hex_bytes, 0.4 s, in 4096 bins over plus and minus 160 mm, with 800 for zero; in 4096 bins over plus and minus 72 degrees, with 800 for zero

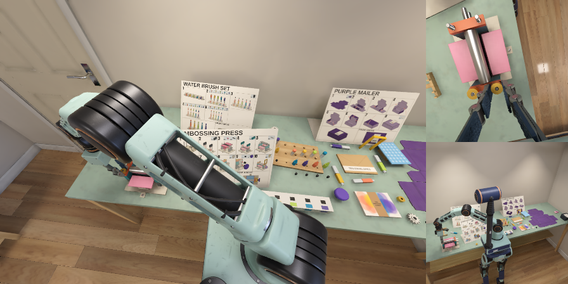R -396 620 317, 0 100 0, -10 0 -99, 25. Base. Head 6 53. Camera 755, 0 80 60, 100 0 0

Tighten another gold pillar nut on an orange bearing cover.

8037ED7F78067FE269B66800800800800800
